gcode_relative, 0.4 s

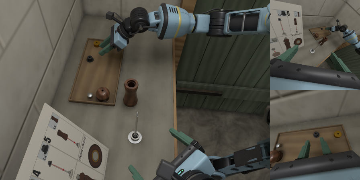R 630 -426 79, 70 9 -71, 12 -99 -1, 35. L 413 81 280, 47 -68 -57, -68 -68 25, 110. Base. Camera 462 279 766, 2 -60 -80, -99 -9 5

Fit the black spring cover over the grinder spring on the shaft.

T1 G91 G1 X40.7 Y2.1 Z-11.8 A0.1 B-0.4 C-3.1 S34.7
